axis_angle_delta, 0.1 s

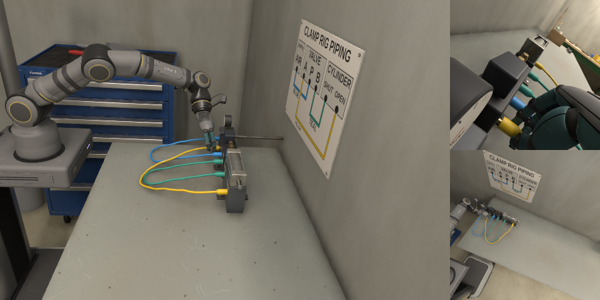R 615 -43 54, 21 -11 -97, -4 -99 10, 4, tips 11 30 104, 22 49 106, 5 45 105. Base. Camera 540 -991 571, 11 87 -48, 99 -8 9

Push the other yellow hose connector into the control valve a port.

position: 0.9 0.2 0.1; rotation: 0.16 -0.51 0.85 0.4; gripper: 0.0; thumb: 0.7 3.6 -2.1; index: -0.6 -2.1 -1.0; middle: -0.1 -1.7 -1.1
base: 0.0 0.0 0.0
